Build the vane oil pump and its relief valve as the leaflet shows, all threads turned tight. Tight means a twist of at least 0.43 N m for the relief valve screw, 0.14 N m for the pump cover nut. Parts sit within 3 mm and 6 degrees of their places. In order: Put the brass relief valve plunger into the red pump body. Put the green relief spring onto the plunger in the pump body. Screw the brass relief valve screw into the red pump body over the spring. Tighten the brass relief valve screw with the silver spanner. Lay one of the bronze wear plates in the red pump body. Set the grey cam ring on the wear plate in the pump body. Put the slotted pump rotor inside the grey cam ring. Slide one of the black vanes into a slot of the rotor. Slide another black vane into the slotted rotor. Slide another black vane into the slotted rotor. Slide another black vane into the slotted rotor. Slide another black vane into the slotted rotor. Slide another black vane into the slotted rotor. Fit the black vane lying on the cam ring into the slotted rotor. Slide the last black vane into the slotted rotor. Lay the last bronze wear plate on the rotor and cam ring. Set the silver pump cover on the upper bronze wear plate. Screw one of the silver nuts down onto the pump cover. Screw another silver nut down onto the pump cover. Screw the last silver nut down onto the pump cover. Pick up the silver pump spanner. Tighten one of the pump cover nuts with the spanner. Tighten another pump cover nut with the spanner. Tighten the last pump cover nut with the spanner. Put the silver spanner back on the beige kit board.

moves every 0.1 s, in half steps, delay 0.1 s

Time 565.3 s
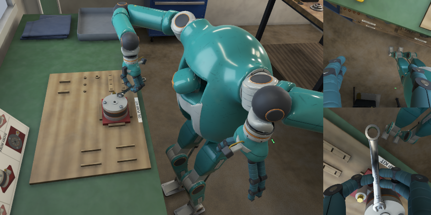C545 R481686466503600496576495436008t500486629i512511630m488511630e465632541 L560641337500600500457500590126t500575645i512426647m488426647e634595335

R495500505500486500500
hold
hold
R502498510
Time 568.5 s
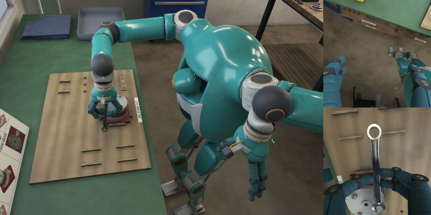C545 R459683417496600499401495489008t500486629i512511630m488511630e456635491 L560641337500600500457500590126t500575645i512426647m488426647e634595335

hold
hold
hold
R498508502500500498500
R497516507501498494500
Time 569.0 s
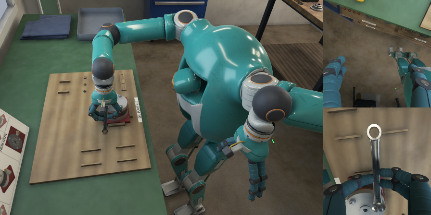C545 R459684417495600498401495488008t500486629i512511630m488511630e456636491 L560641337500600500457500590126t500575645i512426647m488426647e634595335

R496514511
R496506511
R494500513
R494500513
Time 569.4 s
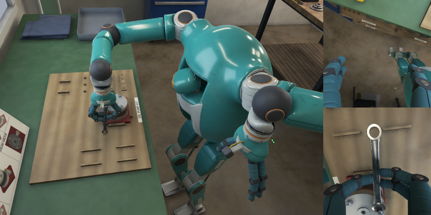C545 R458687419498600499401498487008t500486629i512511630m488511630e456637494 L560641337500600500457500590126t500575645i512426647m488426647e634595335

R497500509
hold
hold
hold
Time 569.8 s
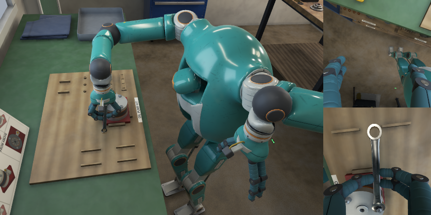C545 R457687420498600499401498487008t500486629i512511630m488511630e456637495 L560641337500600500457500590126t500575645i512426647m488426647e634595335

R497500507
R493500509500504500500
R487500506500516500500
R478500504500530500500
R474500502500536500500
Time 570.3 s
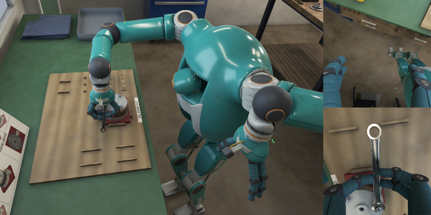C545 R456687421498600499400498495008t500486629i512511630m488511630e455637496 L560641337500600500457500590126t500575645i512426647m488426647e634595335

R474500502500538500500
R474500504500538500500
R475500506500538500500
R475500508500538500500
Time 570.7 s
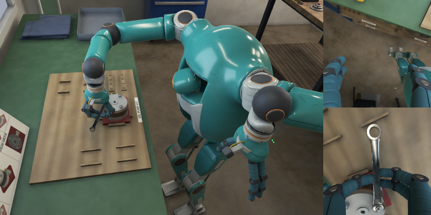C545 R450687422498600500403498523008t500486629i512511630m488511630e456637496 L560641337500600500457500590126t500575645i512426647m488426647e634595335

R477500508500536500500
R485498507500522500500e499492504
R494498503500508500500
hold
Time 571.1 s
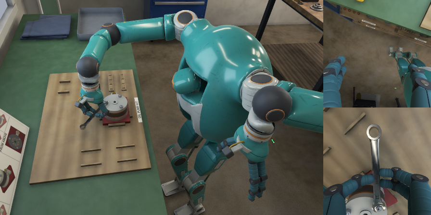C545 R446687423498600500409498542008t500486629i512511630m488511630e455636497 L560641337500600500457500590126t500575645i512426647m488426647e634595335

hold
R492500503500510500500
R487500508500522500500
R484500511500528500500
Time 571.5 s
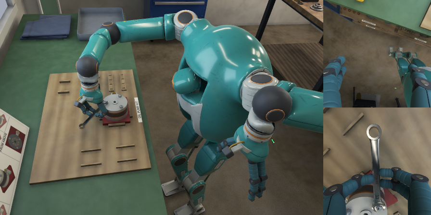C545 R446687424498600500412498547008t500486629i512511630m488511630e455637497 L560641337500600500457500590126t500575645i512426647m488426647e634595335

R484500511500526500500
R489500508500516500500
hold
R498500502500502500500
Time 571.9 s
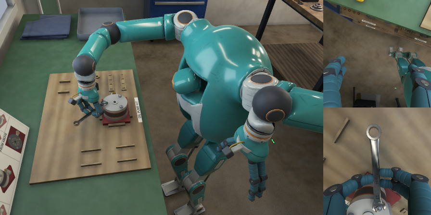C545 R443687425498600500420498560008t500486629i512511630m488511630e455637498 L560641337500600500457500590126t500575645i512426647m488426647e634595335

hold
R496500503500502500500
R493500505500512500500
R488500510500520500500
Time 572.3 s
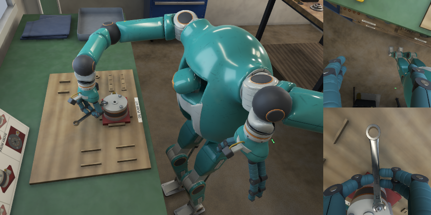C545 R443687425498600500421498561008t500486629i512511630m488511630e455637498 L560641337500600500457500590126t500575645i512426647m488426647e634595335

R490500510500516500500
hold
hold
Rt500511493
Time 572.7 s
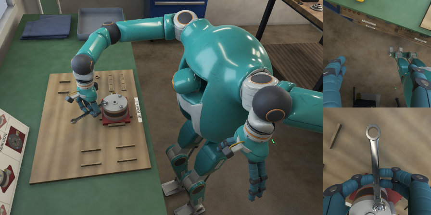C545 R442687426498600500427499568008t500486629i512511630m488511630e455637499 L560641337500600500457500590126t500575645i512426647m488426647e634595335

R496500503500502500500
R493500507500512500500
R490500512500520500500
R490500510500516500500
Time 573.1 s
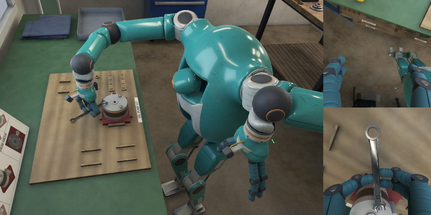C545 R441687427498600500432499574008t500486629i512511630m488511630e455637499 L560641337500600500457500590126t500575645i512426647m488426647e634595335

hold
hold
hold
R493500509502510500500
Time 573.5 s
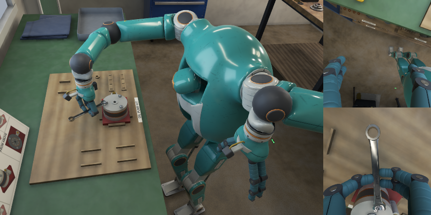C545 R440687428498600501435499576008t500486629i512511630m488511630e455637500 L560641337500600500457500590126t500575645i512426647m488426647e634595335

R490500514502520500500
R492500512500516498500
hold
R497500505500502500500
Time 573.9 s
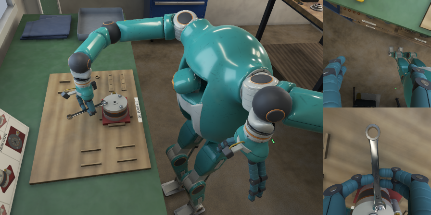C545 R439687429499600501442499582008t500486629i512511630m488511630e455638501 L560641337500600500457500590126t500575645i512426647m488426647e634595335

hold
R498500502
R502498498500490500500
R505498493500482500500
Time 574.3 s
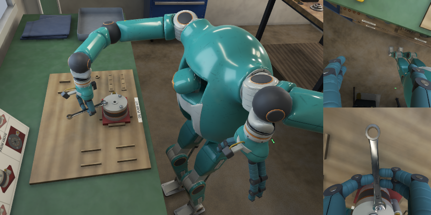C545 R439687429499600501441498580008t500486629i512511630m488511630e455638500 L560641337500600500457500590126t500575645i512426647m488426647e634595335

R505500495500486500500
hold
hold
hold
R494498491
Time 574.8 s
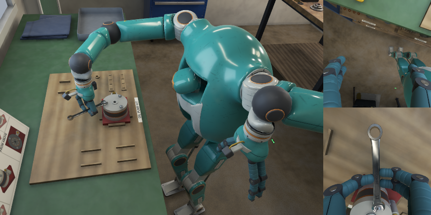C545 R440687428499600501436498577008t500486629i512511630m488511630e455638500 L560641337500600500457500590126t500575645i512426647m488426647e634595335

R489498484
R489496482
R489490484
R494468489
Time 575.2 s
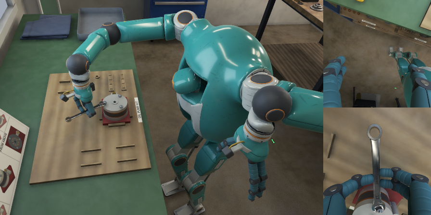C545 R438686425499600501436498577008t500486629i512511630m488511630e455637496 L560641337500600500457500590126t500575645i512426647m488426647e634595335

R501448494500496500500
R516450501500480500500
R535466504500460500500e498478513
R550484508500446500500
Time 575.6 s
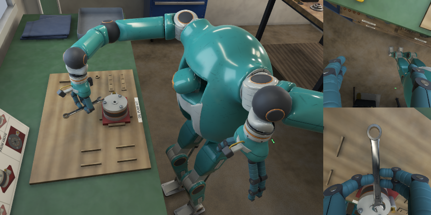C545 R440677424499600501428498570008t500486629i512511630m488511630e455632496 L560641337500600500457500590126t500575645i512426647m488426647e634595335

R556494506500438500500
R558500508500434500500e499490516
R560500508500432500500e497478517
R562500507500434500500e498484513
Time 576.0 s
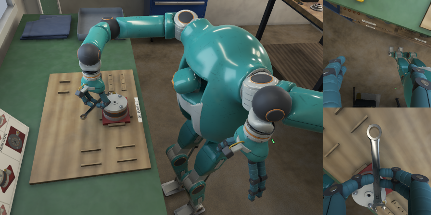C545 R452676426498600500405498530008t500486629i512511630m488511630e455629499 L560641337500600500457500590126t500575645i512426647m488426647e634595335

R560500508500436498500e499498508
R560498506500436498500e501500504
R560500506500434500500
R560500508500434500500
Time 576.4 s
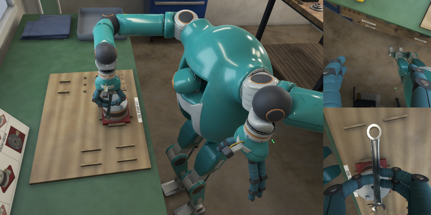C545 R465676427498600499402498482008t500486629i512511630m488511630e455629500 L560641337500600500457500590126t500575645i512426647m488426647e634595335

R560500508500434498500
R558500506500434498500
R560500506500434500500
R560500506500436500500
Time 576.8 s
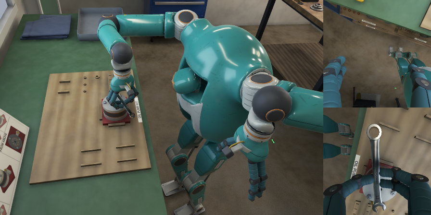C545 R478676429499600498422497438008t500486629i512511630m488511630e455630499 L560641337500600500457500590126t500575645i512426647m488426647e634595335

R560500506500434500500
R556502506500434500500
R552506505500438500500
R539514505502456500500
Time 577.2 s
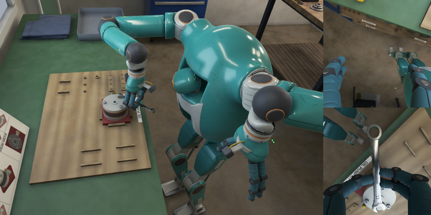C545 R490676430499600497460497408008t500486629i512511630m488511630e455631495 L560641337500600500457500590126t500575645i512426647m488426647e634595335

R525524504502476500500
R513534502
R504538499500498498500
R500526500
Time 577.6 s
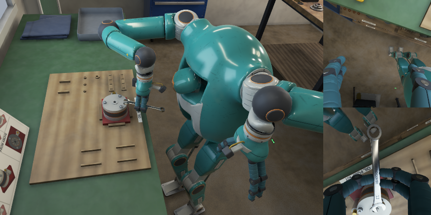C545 R495682431500600498476498403008t500486629i512511630m488511630e456635494 L560641337500600500457500590126t500575645i512426647m488426647e634595335

hold
hold
hold
R498506498500502502500
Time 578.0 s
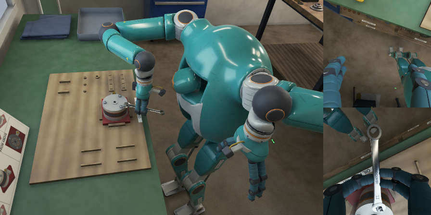C545 R495685431500600498476498403008t500486629i512511630m488511630e456636494 L560641337500600500457500590126t500575645i512426647m488426647e634595335

R495514497501502504500
R493512497
R489506498
R486500500
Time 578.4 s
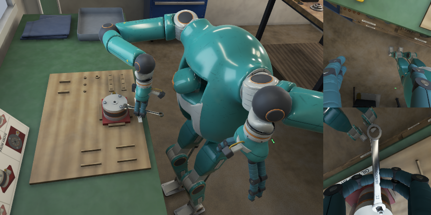C545 R494687430499600498475498403008t500486629i512511630m488511630e456637494 L560641337500600500457500590126t500575645i512426647m488426647e634595335

R486500500
hold
hold
hold
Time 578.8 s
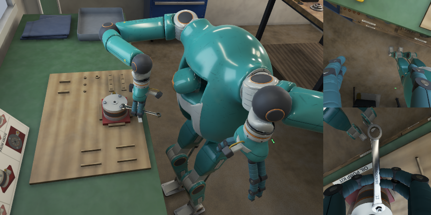C545 R492687430499600498475498403008t500486629i512511630m488511630e456637495 L560641337500600500457500590126t500575645i512426647m488426647e634595335

R494498501
R490498500500502500500
R490500490500516500500
R493500481500530500500
R492500477500536500500
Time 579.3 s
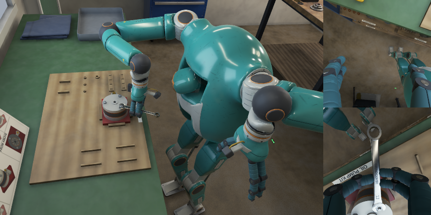C545 R490687429499600498468498405008t500486629i512511630m488511630e456637494 L560641337500600500457500590126t500575645i512426647m488426647e634595335

R490500475500538500500
R488500478500536500500
R486498480500536500500
R486498480500538502500
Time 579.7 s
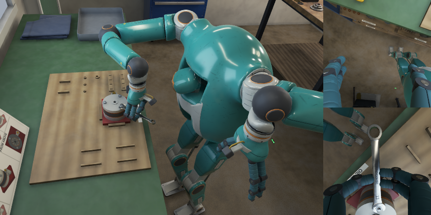C545 R488687424498600499443498418008t500486629i512511630m488511630e456637491 L560641337500600500457500590126t500575645i512426647m488426647e634595335

R487500482500536502500
R490500490498522500500
hold
hold
